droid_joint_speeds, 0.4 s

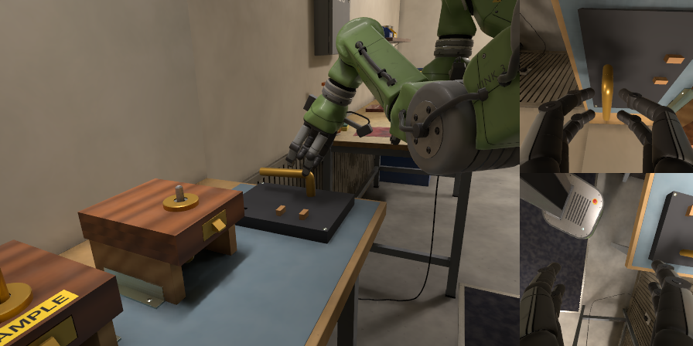R joints 5 -61 89 90 119 158 81, 344 -183 989, 3 12 -99, 88 47 8, 126, tips 18 -74 147, 18 74 147, -18 74 147, -18 -74 147. L joints -38 9 36 69 119 118 99, 563 -56 941, 44 11 -89, -28 96 -2, 34, tips 19 25 147, 18 -25 147, -18 -25 147, -18 25 146. Torso joints 750. Base. Camera 112 502 1157, 69 -65 -31, -70 -71 -6

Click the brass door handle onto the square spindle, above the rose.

[0.00, 0.00, 0.00, 0.00, 0.00, 0.00, 0.00, 0.00, 0.000, 0.000, 0.000, 0.000, 0.000, 0.000, 0.000, 0.000, 0.000, 0.000, 0.000, 0.000, -0.01, 0.03, -0.15, -0.04, 0.09, -0.20, 0.18, 0.73, 0.000, 0.000, 0.000, 0.000, 0.000, 0.000, 0.000, 0.000, 0.000, 0.000, 0.000, 0.000, 0.000, 0.000, 0.000, 0.000]
